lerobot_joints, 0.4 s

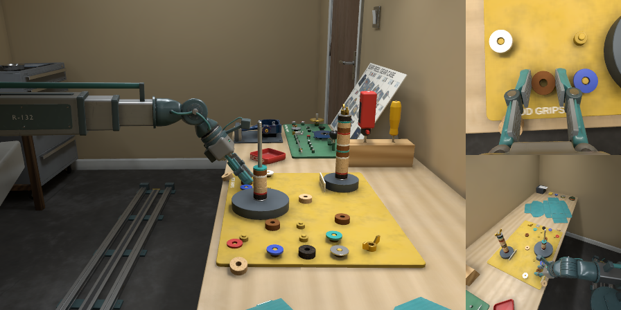R joints 4 87 57 67 -12 -51 20, 761 -93 29, 57 -21 -80, -34 -94 0, 32. Torso joints 554. Base. Camera 448 -1092 424, 25 92 -30, 96 -27 -3
{"j1.pos": 4.4, "j2.pos": 86.6, "j3.pos": 57.5, "j4.pos": 67.1, "j5.pos": -12.2, "j6.pos": -51.2, "j7.pos": 20.2, "grip.pos": 33, "t1.pos": 554.4, "forward.pos": 0.0, "left.pos": 0.0, "turn_left.pos": 0.0}

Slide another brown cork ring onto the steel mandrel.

{"j1.pos": 4.6, "j2.pos": 88.6, "j3.pos": 56.8, "j4.pos": 66.4, "j5.pos": -11.8, "j6.pos": -53.0, "j7.pos": 19.5, "grip.pos": 23, "t1.pos": 554.5, "forward.pos": 0.0, "left.pos": 0.2, "turn_left.pos": 0.0}
